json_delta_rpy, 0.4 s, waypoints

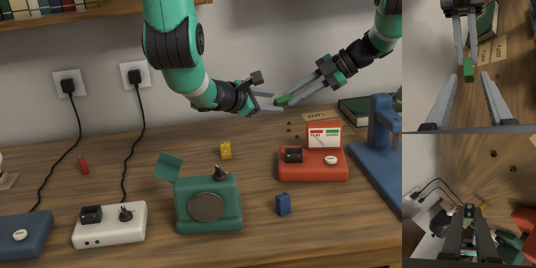R 299 -74 117, 15 85 -51, -76 -23 -61, 16. L 283 -25 119, 53 -75 -40, -76 -22 -61, 40. Base. Camera -668 203 522, 90 -3 -44, -9 -99 -12

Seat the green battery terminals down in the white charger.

{"right": {"position": {"x": -0.1, "y": 0.0, "z": 0.2}, "rotation": {"roll": 0.1, "pitch": 0.0, "yaw": 0.0}, "grip": 0.00}, "left": {"position": {"x": 5.3, "y": -7.8, "z": -5.0}, "rotation": {"roll": 0.1, "pitch": 0.0, "yaw": -0.1}}, "base": {"forward": -0.1, "left": 0.0, "turn_left": 0.0}}
